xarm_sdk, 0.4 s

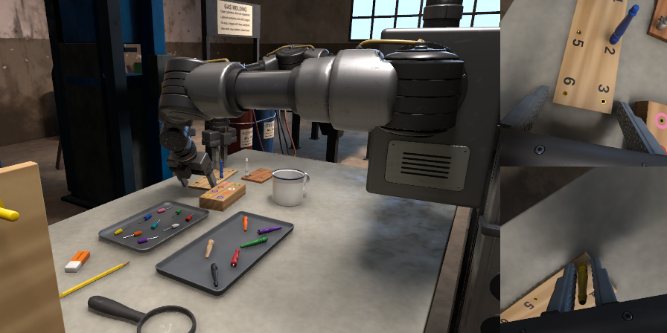R 663 -264 22, 0 0 -100, -38 -92 0, 20. L 631 -82 16, 2 -53 -85, -100 -4 0, 88. Base. Camera 55 825 397, 40 -87 -29, -91 -42 0
right.set_servo_cartesian([663.0, -263.7, 22.2, 179.9, 0.2, -22.5])
right.set_gripper_position(156)
left.set_servo_cartesian([631.4, -81.6, 15.7, 179.7, -32.2, -87.5])
left.set_gripper_position(677)
base.move(0.0, 0.0, 0.0)

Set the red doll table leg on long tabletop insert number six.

right.set_servo_cartesian([662.9, -263.3, 50.8, 179.9, 0.1, -22.4])
left.set_servo_cartesian([631.6, -81.9, 37.9, 179.8, -32.2, -87.6])
base.move(-0.1, 0.0, 0.0)
